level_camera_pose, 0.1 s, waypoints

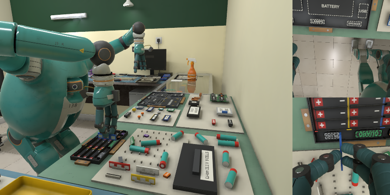R -125 249 584, 0 100 1, 30 -1 95, 0, tips 0 -8 145, 12 7 146, -12 7 146. L -42 123 1237, 0 100 0, -29 0 -96, 126, tips 0 75 145, 12 -74 147, -12 -74 147. Base. Camera 327, 0 24 97, 100 2 0
R469562396500600501530499595000t500500500i500500500m500500500 L489531559500600500471500404126t500500500i500500500m500500500 B500500500

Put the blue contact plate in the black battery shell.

R465564409499600500529500596001t500511494i500492496m500490496
